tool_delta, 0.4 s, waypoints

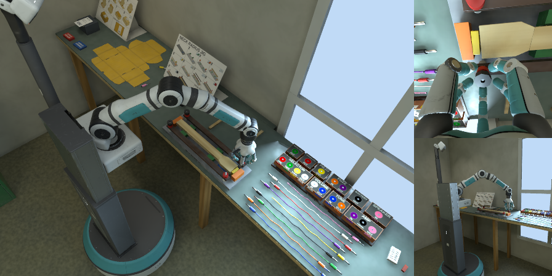R 232 1361 950, 0 100 0, 27 0 96, 44, tips 0 -30 147, 28 -9 146, 17 24 146, -18 24 146, -28 -9 146. Base. Camera 1446, 3 78 62, 100 -3 0

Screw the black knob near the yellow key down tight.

R500500499500500406501t500501500i500500500m500500500r500500500l500500500 B500500500
